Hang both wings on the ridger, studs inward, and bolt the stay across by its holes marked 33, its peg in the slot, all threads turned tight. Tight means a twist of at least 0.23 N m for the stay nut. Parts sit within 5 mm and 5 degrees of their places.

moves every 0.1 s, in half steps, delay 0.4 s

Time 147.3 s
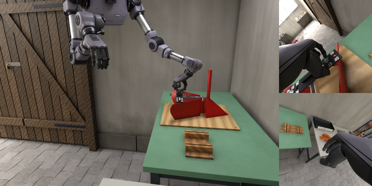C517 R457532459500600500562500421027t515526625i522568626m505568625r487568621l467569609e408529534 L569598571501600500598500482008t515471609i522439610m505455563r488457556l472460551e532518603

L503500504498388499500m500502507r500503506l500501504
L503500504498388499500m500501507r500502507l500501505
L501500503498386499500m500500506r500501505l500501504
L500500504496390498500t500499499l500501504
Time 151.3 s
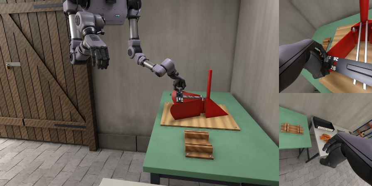C517 R457532459500600500562500421027t515526625i522568626m505568625r487568621l467569609e408529534 L570598574499600500407500463003t515467607i522440609m505457570r489460562l473462556e489531622

L503502499497604501500i499510495m500500497r500499498l500499498
L501502498499602502500
L499502497499606502500
L499502497499606502500m500499499r500499499l500499499
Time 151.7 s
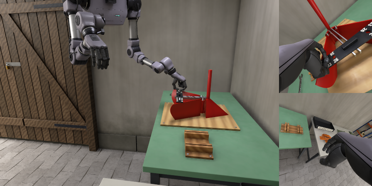C517 R457532459500600500562500421027t515526625i522568626m505568625r487568621l467569609e408529534 L571598573500600501410500545003t514467608i522440609m505457566r488459558l473462553e492530639

L499502497499610502500
L497502496498610504500
L495502497500610504500
L495500497500612504500
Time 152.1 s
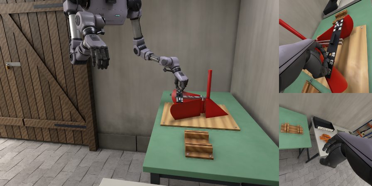C517 R457532459500600500562500421027t515526625i522568626m505568625r487568621l467569609e408529534 L571598573501600501468499595003t514467608i522441609m505457564r488459557l473461552e509526647

L495502497501614503500
L494502499499612502500
L494500499501612503500
L495500502502612501500
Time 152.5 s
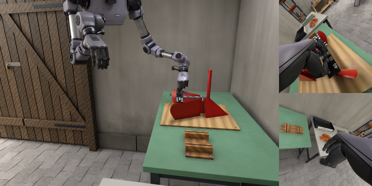C517 R457532459500600500562500421027t515526625i522568626m505568625r487568621l467569609e408529534 L571598572501600501538499593003t514467608i522441609m505456563r488458556l472460551e522523639

L495500502502612501500
L495500502502602501500
L495500502502586501500
L497500501503560499500
